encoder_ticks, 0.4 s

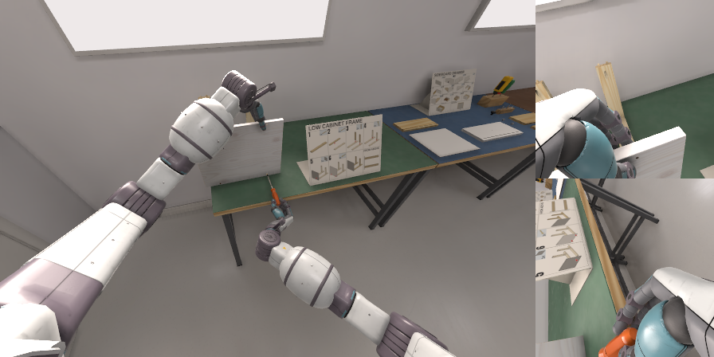R joints 26 18 -57 93 -43 -69 -154, 673 -23 815, 96 28 -1, 21 -75 -63, 11, tips 13 42 151, 34 70 152, 9 76 155. L joints 64 21 -41 88 28 -82 62, 860 53 1107, 11 -33 -94, -95 -30 -1, 12, tips 22 -45 152, 34 -77 154, 8 -78 154. Torso joints 555. Base. Head 2 46. Camera 125 3 1536, 70 3 -72, 4 -100 0
2348,2257,1403,3110,1561,1261,299,11,13,42,151,34,70,152,9,76,155,2780,2284,1586,3046,2365,1120,2757,12,22,-45,152,34,-77,154,8,-78,154,555,0,0,2048,2072,2571

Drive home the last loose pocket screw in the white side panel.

2319,2281,1504,3187,1850,1396,392,0,30,68,142,31,63,150,8,59,147,2780,2282,1584,3042,2366,1120,2756,0,25,-67,144,32,-62,149,8,-65,148,554,0,0,2048,2072,2571
